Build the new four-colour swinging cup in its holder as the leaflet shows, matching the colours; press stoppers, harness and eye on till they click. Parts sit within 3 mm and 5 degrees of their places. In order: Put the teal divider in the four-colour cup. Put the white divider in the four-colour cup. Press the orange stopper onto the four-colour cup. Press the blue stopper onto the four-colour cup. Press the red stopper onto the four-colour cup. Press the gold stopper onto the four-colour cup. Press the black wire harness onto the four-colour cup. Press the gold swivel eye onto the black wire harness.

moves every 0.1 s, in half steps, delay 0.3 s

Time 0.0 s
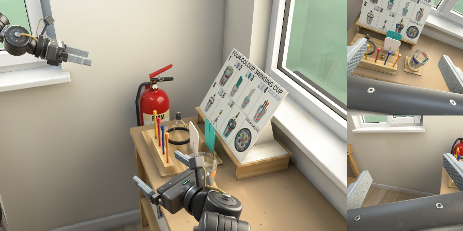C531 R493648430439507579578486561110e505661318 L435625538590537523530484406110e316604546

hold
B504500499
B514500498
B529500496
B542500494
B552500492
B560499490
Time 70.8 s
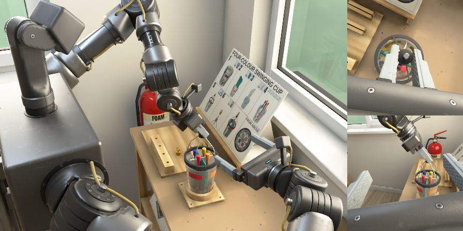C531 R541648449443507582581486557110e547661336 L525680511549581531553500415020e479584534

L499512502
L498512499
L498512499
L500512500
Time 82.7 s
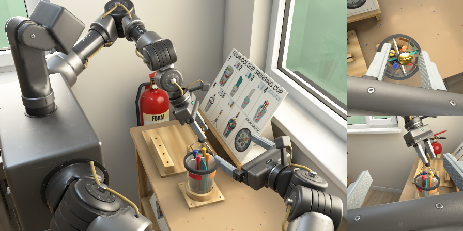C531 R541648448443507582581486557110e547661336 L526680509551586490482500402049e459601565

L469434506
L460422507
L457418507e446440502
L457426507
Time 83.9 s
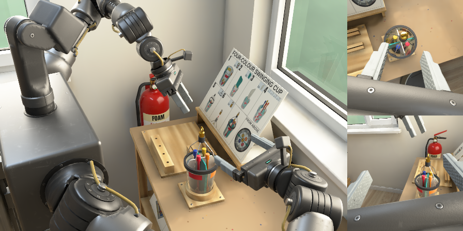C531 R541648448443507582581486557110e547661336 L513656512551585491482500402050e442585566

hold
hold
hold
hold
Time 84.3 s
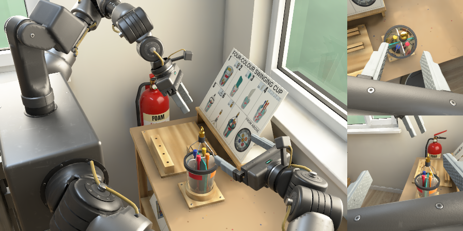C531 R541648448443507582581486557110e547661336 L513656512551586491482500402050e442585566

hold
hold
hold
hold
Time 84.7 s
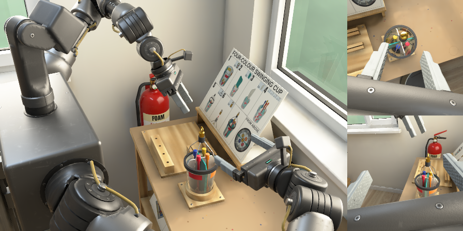C531 R541648448443507582581486557110e547661336 L513656512551586491482500402050e442585566

done
